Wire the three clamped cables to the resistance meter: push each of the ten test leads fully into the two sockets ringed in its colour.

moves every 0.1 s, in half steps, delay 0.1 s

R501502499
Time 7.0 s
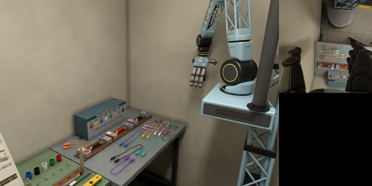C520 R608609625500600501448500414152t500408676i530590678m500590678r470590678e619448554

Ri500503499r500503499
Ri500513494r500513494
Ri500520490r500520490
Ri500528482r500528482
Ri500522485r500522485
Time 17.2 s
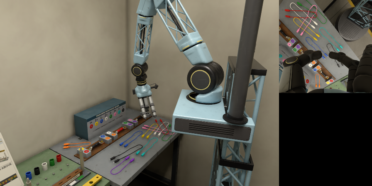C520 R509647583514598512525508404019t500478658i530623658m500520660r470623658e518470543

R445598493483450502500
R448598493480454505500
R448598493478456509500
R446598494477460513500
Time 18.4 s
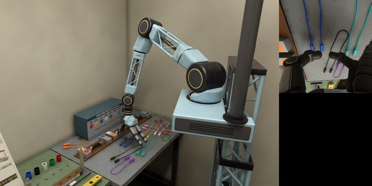C520 R483700579499599485582492444019t500478658i530623658m500520660r470623658e517522596

hold
hold
hold
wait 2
R499498501
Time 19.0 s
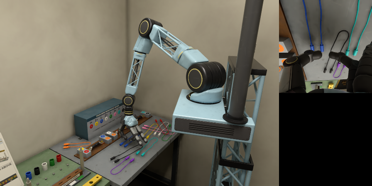C520 R483700580498599485582493444019t500478658i530623658m500520660r470623658e518522597

hold
hold
hold
R499516511500510500500
R499532523500518500500
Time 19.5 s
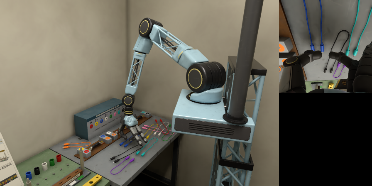C520 R483700580498599485582493444019t500478658i530623658m500520660r470623658e518522597

R499542523500520500500
R499542514500518500500
R500536506
R501528501
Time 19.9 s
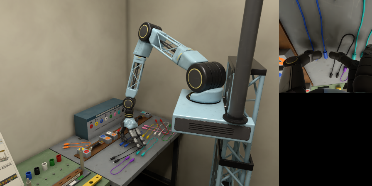C520 R482708584496599485574493433019t500478658i530623658m500520660r470623658e517529599

R501516501
hold
R499500499
Rt500501500m500498500
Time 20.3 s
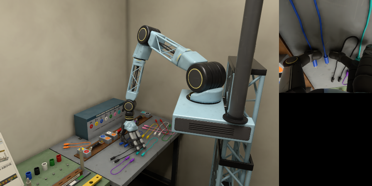C520 R483712584496599485573493432019t500478657i530623658m500520660r470623658e516532600

Rt500505500m500495500
hold
Rm500495500
Rt500504500m500495500
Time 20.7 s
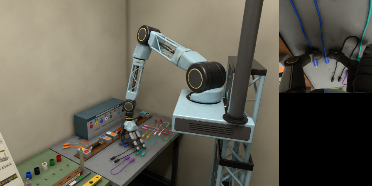C520 R482711584495599485573493432012t500481657i530623658m500516660r470623658e516532599

Rm500495500
Rt500503500m500495500
Rt500504500m500495500
Rt500504500m500495500
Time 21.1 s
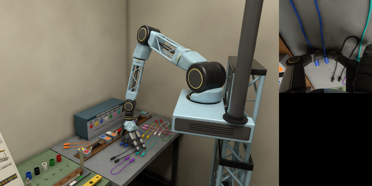C520 R482711584496599485573493433004t500484658i530623658m500511660r470623658e515532599

Rt500504500m500499500
R500498500t500503498i500500499m500494497r500500499
R500490500t500503498i500499501r500499501
R500480500i500499501r500499501
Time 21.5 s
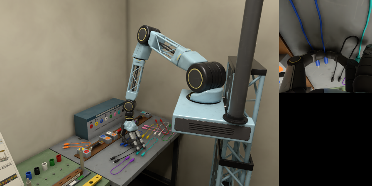C520 R482711584496599485574493433000t500486658i530623658m500509661r470623658e516532599

R500466500t500503498i500499500m500493496r500499500
R500458500t500504498i500498501m500493496r500498501
R501470501i500497502m500492496r500497502
R501490499t500505497i500492506m500492495r500492506
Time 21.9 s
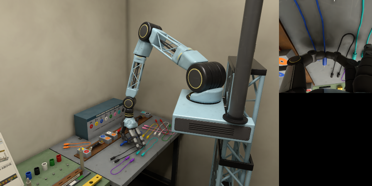C520 R482705584496599485574493433000t500487658i530619662m500508660r470619661e518526599

Rm500491495
Rt500506496i500492506m500490494r500492506
R500498500i500493504m500489494r500493504
hold
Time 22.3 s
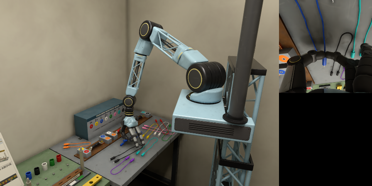C520 R482704584496599485574493433000t500487658i530612667m500507660r470612667e519525599

R499494501500502500500t500507496i500495503m500488493r500495503
R497472503500506500500t500508495i500496503m500487492r500496503
R493446507499512499500i500495503r500495503
R482430516497530497500t500509495i500495503m500486491r500495503
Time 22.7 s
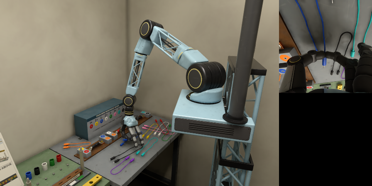C520 R482703584496599485573493432000t500487658i530606670m500507660r470606670e520523598

R473428527495550494500m500485491
R466440534493562493500t500510494m500484490
R458454538492566491500
R454466542492566491500t500511494i500502499m500483489r500502499e498488491
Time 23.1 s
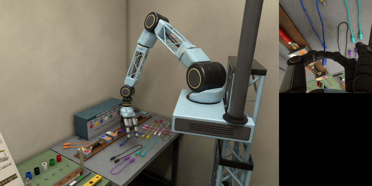C520 R477687589494599484546489412000t500487658i530601674m500507660r470601674e527513597

R453476543492566491500t500512493i500503498m500482488r500503498e489496491
R450486546492568491500i500504497r500504497
R448496550492568491500t500512492i500504498m500480487r500504498
R445508552492564491500t500513492m500480486
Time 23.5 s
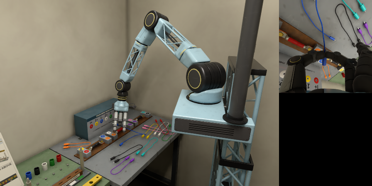C520 R468681597492598482505482402000t500487658i530603673m500507661r470603673e525512596

R441516554492558491500m500479486
R439526555493542495500t500514491i500499500m500478485r500499500
R441532551496524498500
R448532541499510501500t500515491i500499500m500477484r500499500
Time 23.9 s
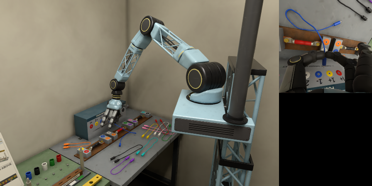C520 R454684609489597479458476413000t500487658i530606671m500507661r470606671e519521597

R459524529t500515490i500499500m500476483r500499500
R480514513
R494504505503500500500t500516489i500498501m500475481r500498501
Rt500515490i500495503m500476483r500495503
